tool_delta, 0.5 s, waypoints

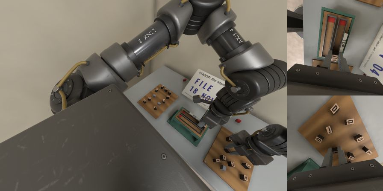R 409 515 60, -1 100 1, 37 1 -93, 17. L 278 444 166, 0 100 0, 72 0 69, 21. Base. Camera 550, 0 81 59, 100 0 0

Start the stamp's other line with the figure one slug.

R495495452500500498483 L539518473500500515500
